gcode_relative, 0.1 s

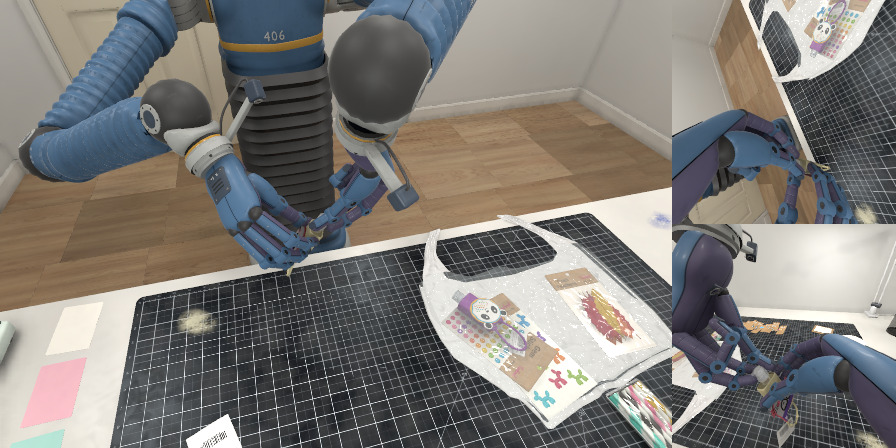R 871 -47 915, 9 69 -72, 99 -14 -1, 30, tips 15 16 145, 23 61 142, 6 60 142, -11 68 137. L 880 -17 940, -13 -56 -82, 48 -75 44, 12, tips 15 -26 144, 23 -50 142, 5 -55 142, -9 -36 57. Camera 1247 -87 1290, -70 16 -69, 23 97 -1

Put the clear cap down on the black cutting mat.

T1 G91 G1 X0.0 Y0.0 Z0.0 A0.0 B0.0 C0.0 S15.0
T2 G91 G1 X0.1 Y0.9 Z0.4 A0.1 B1.4 C1.4 S0.0
